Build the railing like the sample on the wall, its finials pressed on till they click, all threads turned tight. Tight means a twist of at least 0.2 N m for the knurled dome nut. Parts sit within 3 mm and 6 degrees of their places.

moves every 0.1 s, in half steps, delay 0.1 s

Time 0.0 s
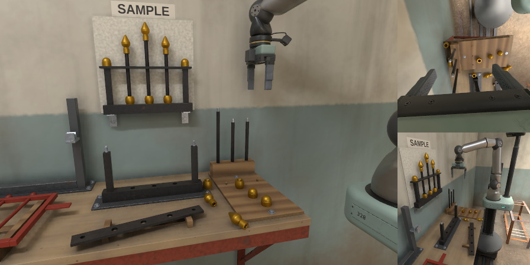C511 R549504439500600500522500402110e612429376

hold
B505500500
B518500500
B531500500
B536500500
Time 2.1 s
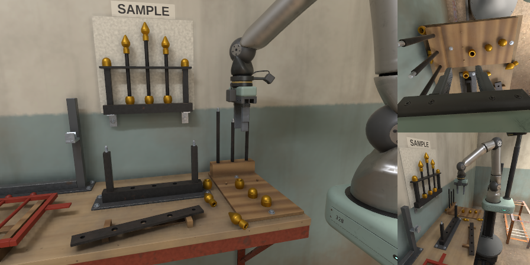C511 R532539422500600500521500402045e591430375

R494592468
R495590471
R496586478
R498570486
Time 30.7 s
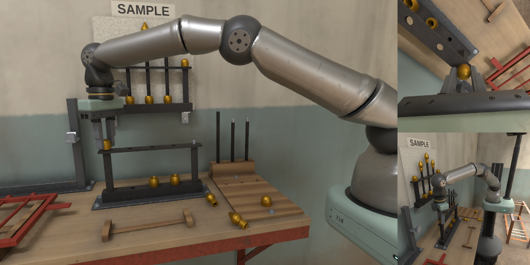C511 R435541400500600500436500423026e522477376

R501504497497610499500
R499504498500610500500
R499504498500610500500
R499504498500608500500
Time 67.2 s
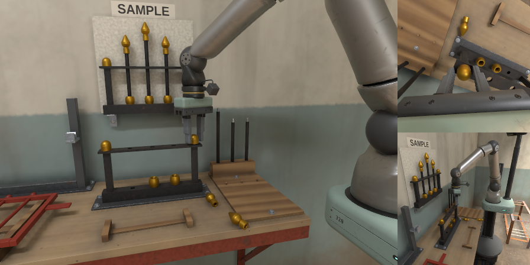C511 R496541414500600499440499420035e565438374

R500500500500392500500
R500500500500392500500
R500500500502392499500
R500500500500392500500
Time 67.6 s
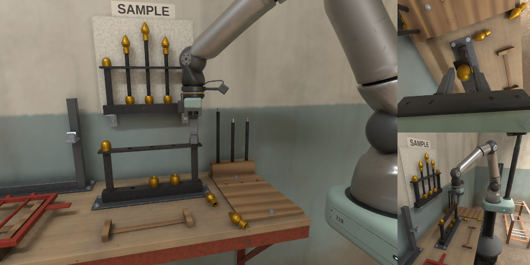C511 R496541414500600500519500402035e566438378

R500500500500392500500
R498500501500392500500
R500500500500392500500
R500500500500392500500
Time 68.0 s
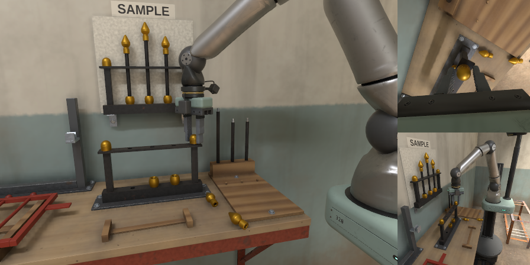C511 R496541414500600500585500448035e567438381

R500498500500392500500
R500500500500392500500
R500500500500400500500
R500500500500438500500
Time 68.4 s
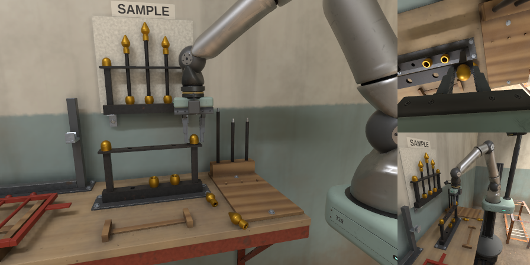C511 R496541414500600500597500526035e569438384

hold
hold
hold
R500500500500454500500
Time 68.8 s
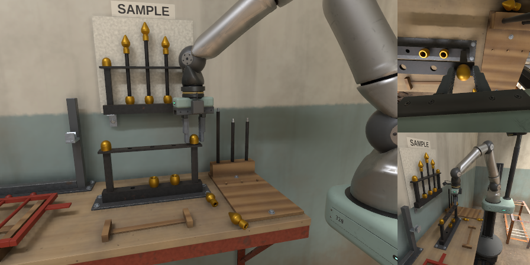C511 R496541414500600500594500534035e569438384

R500500500500416500465
R500500500500448500500
R500500500500502500500
R500500500500554500500
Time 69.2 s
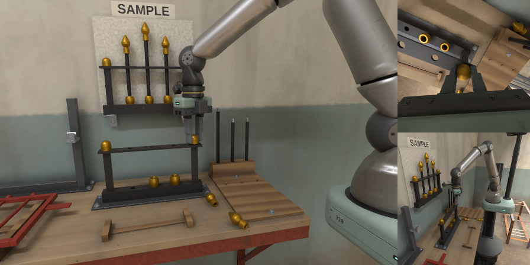C511 R496541414500600500577500563026e570438386

R500500500500590500500
R500500500500606500500
R500500500500608500500
R500500500500608500500
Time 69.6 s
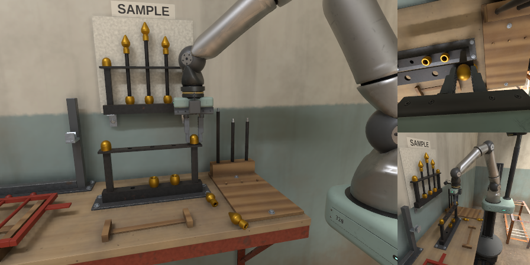C511 R496541414500600500600500493026e568438383

R500500500500608500500
R500500500500608500500
R500500500500608500500
R500500500500608500500
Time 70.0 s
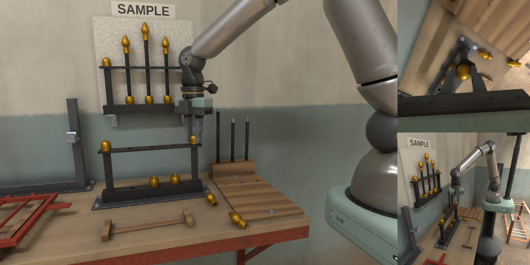C511 R496541414500600500562499422026e567438380

R500500500500608500500
R500500500500608500500
R500500500500610500500
R500500500500608500500
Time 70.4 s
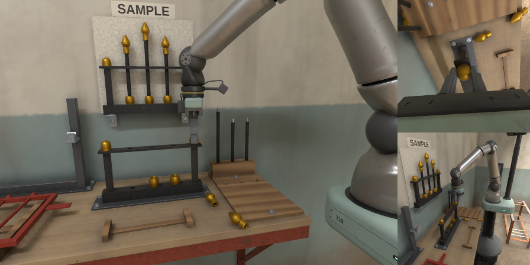C511 R496541414500600499484499401026e565438376

R500500500500608500500
R500500500500608500500
R500500500500608500500
R500500500500608500500
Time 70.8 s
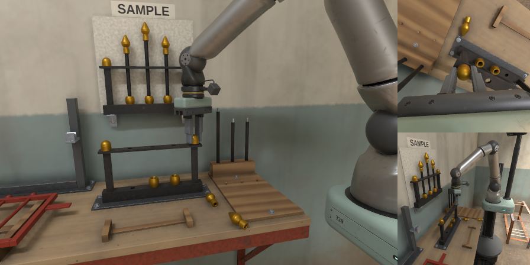C511 R496541414500600499416499445026e564439373

R500500500500608500500
R500500500500608500500
R500500500500608500500
R500500500500608500500
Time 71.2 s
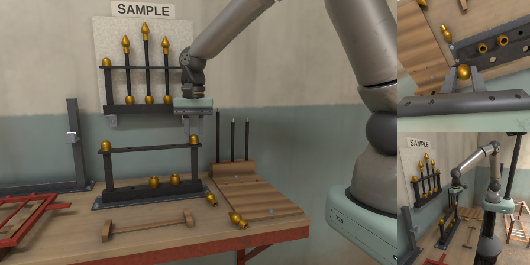C511 R496541414499600500403499525026e562439369

R501500502500608500500
R501500502500608500500
R500500500500608500500
R500500500500608500500
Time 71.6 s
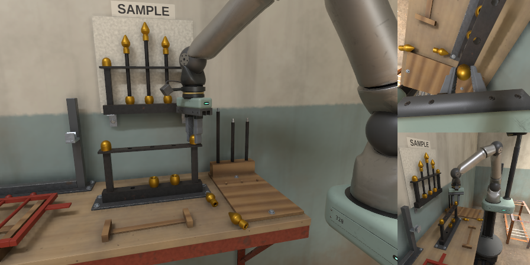C511 R496541414500600500453500588026e559441364

R500500500500608500500e480512467
R501500502500608500500
R501500502500600500500
R500500500500562500500
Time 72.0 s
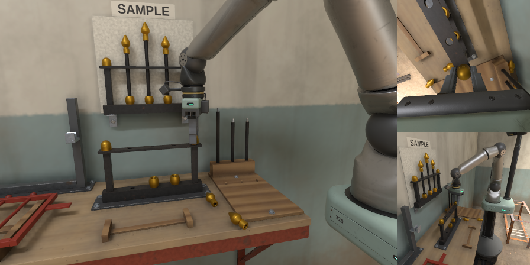C511 R496541414500600500531500595026e555443357

R500500500500522500500
hold
hold
R500500500500490500510
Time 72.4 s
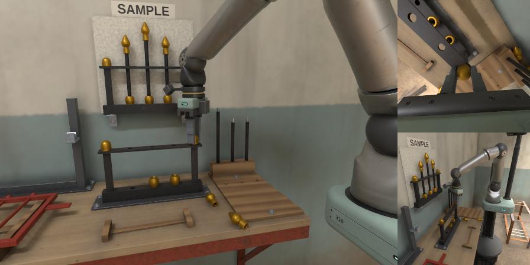C511 R496541414500600500541500591026e554444356

R500500500500476500509
R500500500500442500500
R500500500500408500500
R501500502500396500500
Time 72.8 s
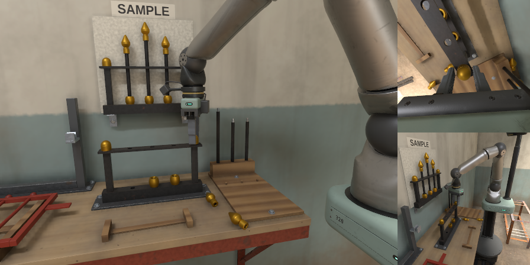C511 R496541414500600500499500600035e557442360

R500500500500392500500
R500500500500392500500
R500500500500392500500
R500500500500392500500
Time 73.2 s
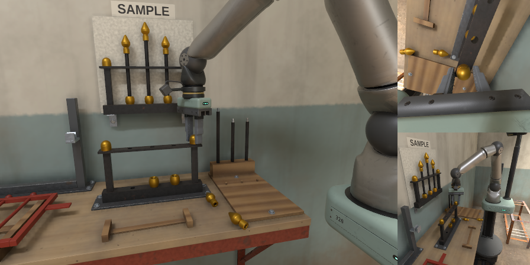C511 R496541414499600500426500567035e560440366

R500500500500392500500
R500500500500392500500
R500500500500392500500
R500500500500392500500
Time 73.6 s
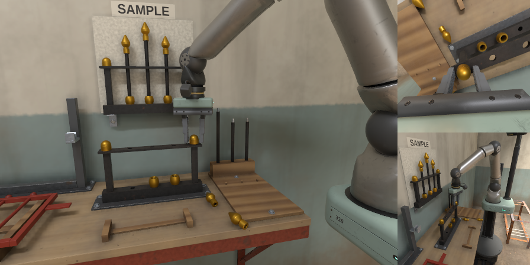C511 R496541414499600500400499490035e562439370

R500500500500392500500
R500500500500392500500
R500500500500392500500
R500500500500392500500
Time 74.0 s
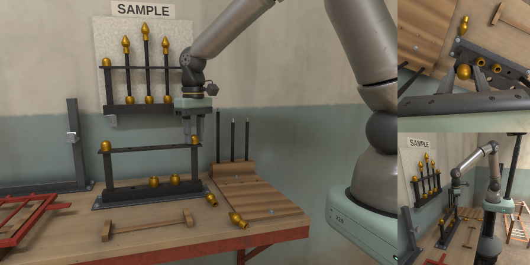C511 R496541414500600500440499420035e564438374

R500500500500392500500
R500500500500392500500
R500500500500392500500
R500500500500392500500
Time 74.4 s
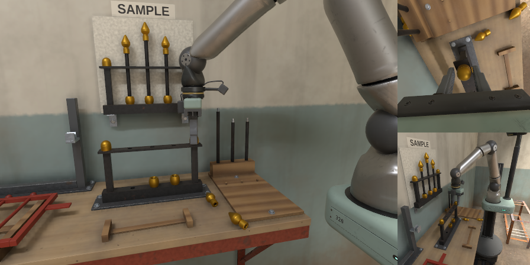C511 R496541414500600499519499402035e566438378

R500500500500392500500
R500498500500392500500
R500498500500392500500
R500500500500392500500
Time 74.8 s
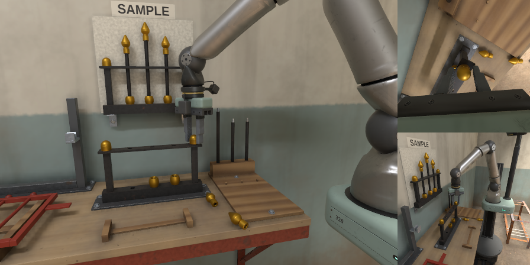C511 R496541414501600500585499448035e567438381

R500502500500392500500
R500500500500392500500
R500500500500392500500
R500500500500392500500
